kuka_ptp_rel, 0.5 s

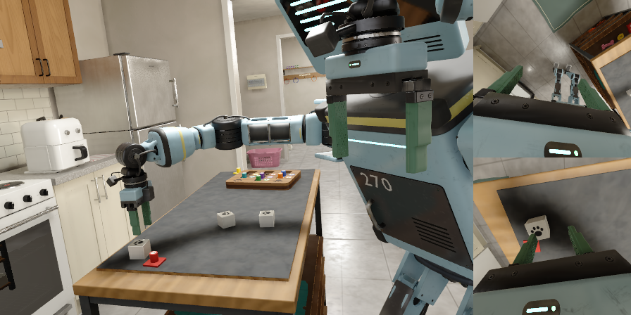R joints 119 42 -99 55 -85 86 46, 637 -413 926, 0 -1 -100, -55 -84 1, 62. L joints -8 132 62 105 128 -98 50, 422 266 1187, 0 0 -100, 0 -100 0, 110. Torso joints 410. Base. Camera 731 587 1275, -37 -91 -18, -92 39 -10

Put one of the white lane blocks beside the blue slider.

R: PTP_REL {A1 0.02, A2 -0.46, A3 -0.05, A4 -0.30, A5 -0.05, A6 0.12, A7 0.16}
L: PTP_REL {A1 -0.19, A2 -0.37, A3 -0.16, A4 -0.21, A5 -0.26, A6 -0.05, A7 -0.50}
SET_base({forward 8.9, left 13.5, turn_left 1.31})
